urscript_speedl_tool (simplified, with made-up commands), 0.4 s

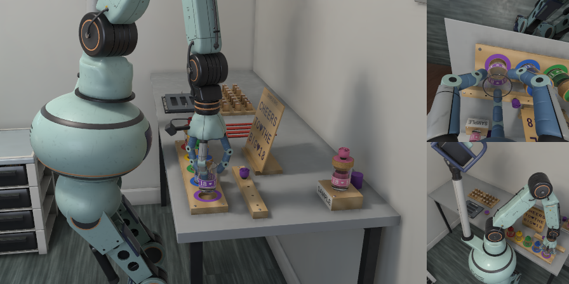R -12 503 1090, 0 100 0, 19 0 98, 42, tips 0 -29 146, 24 14 146, -26 15 146. Base. Camera 594, 0 37 93, 100 -1 0

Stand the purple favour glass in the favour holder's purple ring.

speedl(in_tool([0.006, 0.000, 0.048, 0.00, 0.00, 0.00]), a=5)
rq_move(206)
set_thumb([0.000, 0.000, 0.000])
set_index([0.000, 0.000, 0.000])
set_middle([0.000, 0.000, 0.000])
set_base([0.000, 0.000, 0.000])
